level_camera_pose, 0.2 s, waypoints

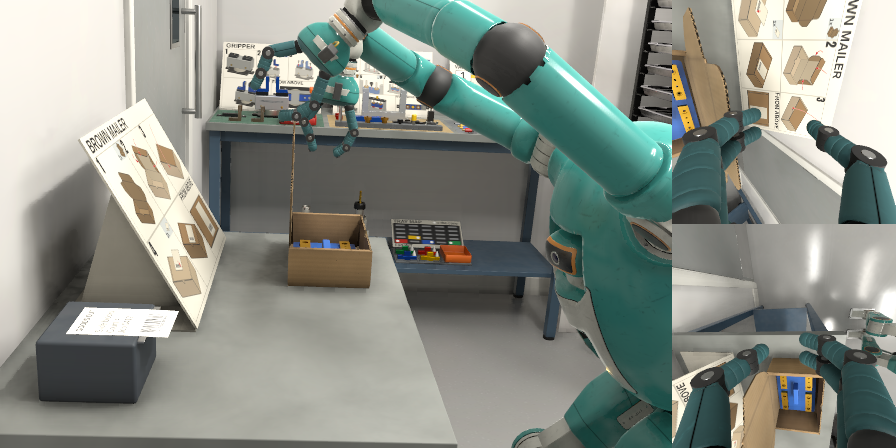R -7 279 1496, -14 99 0, 99 14 3, 33, tips 0 -25 145, 12 25 146, -12 25 146. L -95 154 1232, -70 71 -2, -71 -70 -3, 50, tips 0 34 145, 12 -33 147, -12 -33 146. Base. Camera 451, 1 28 96, 100 -5 0
R498570624486599500599514503033t500500500i500500500m500500500 L476538558430571498429430497050t500500500i500500500m500500500 B500500500

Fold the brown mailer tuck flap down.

R498570624486599500599514503034 L477541557430571498429430496050
